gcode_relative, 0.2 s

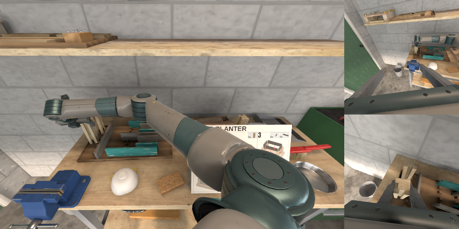R 857 -179 1010, 50 -36 -79, -58 -81 0, 44. L 332 330 1396, 76 -34 -55, -42 -91 -2, 128. Base. Head -49 35. Camera 113 -64 1490, 54 -62 -57, -75 -66 0

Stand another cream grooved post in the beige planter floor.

T1 G91 G1 X-0.1 Y-0.1 Z0.9 A-0.1 B0.1 C0.0 S33.6
